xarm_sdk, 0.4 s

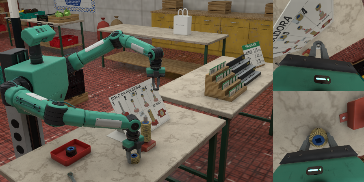R 736 -150 18, 1 0 -100, 42 91 1, 57. L 716 260 267, 0 0 -100, 92 39 0, 16. Base. Camera 1284 -1365 919, -37 86 -36, 92 38 -3
right.set_servo_cartesian([736.0, -150.3, 18.4, 179.7, 0.3, 155.0])
right.set_gripper_position(437)
left.set_servo_cartesian([715.8, 260.0, 267.0, 179.9, -0.1, 112.8])
left.set_gripper_position(123)
base.move(0.0, 0.0, 0.0)

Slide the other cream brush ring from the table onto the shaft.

right.set_servo_cartesian([736.4, -150.4, 71.3, 179.6, 0.4, 155.0])
right.set_gripper_position(410)
left.set_servo_cartesian([715.8, 260.0, 267.1, 179.8, -0.1, 112.8])
left.set_gripper_position(0)
base.move(0.1, -0.1, 0.0)
